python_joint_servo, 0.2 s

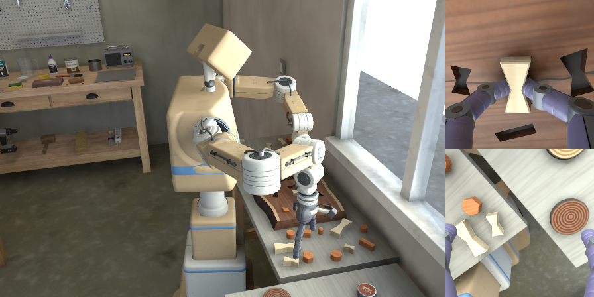R joints 115 67 -115 123 -83 7 -95, 300 -402 168, 0 0 -100, -50 -87 0, 126, tips 0 -74 146, 0 74 147. L joints 90 -1 -112 84 -66 1 93, 363 54 54, 1 -4 -100, -12 99 -4, 5, tips 0 9 143, 0 -13 145. Torso joints 592. Base. Camera 81 -1409 996, -2 89 -45, 100 0 -4
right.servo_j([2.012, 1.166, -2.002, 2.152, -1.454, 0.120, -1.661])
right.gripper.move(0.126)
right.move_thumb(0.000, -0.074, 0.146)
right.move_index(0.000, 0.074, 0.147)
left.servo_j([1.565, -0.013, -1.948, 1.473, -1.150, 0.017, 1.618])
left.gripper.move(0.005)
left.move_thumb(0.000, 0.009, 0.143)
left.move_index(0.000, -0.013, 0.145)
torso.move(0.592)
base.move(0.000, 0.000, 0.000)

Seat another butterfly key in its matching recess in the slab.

right.servo_j([2.014, 1.165, -2.001, 2.152, -1.456, 0.123, -1.661])
left.servo_j([1.560, -0.024, -1.952, 1.452, -1.155, 0.030, 1.609])
left.gripper.move(0.000)
left.move_thumb(0.000, 0.000, 0.139)
left.move_index(0.000, 0.002, 0.138)
